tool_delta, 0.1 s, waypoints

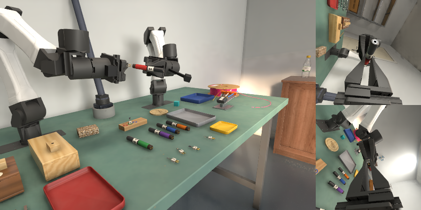R -115 22 624, 72 5 69, 16 -98 -9, 10. L -33 35 615, -70 -10 -71, 17 -98 -3, 15. Camera 260, -1 26 97, 100 4 0

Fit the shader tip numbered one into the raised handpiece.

R499500501501500501490 L500500500500500499491
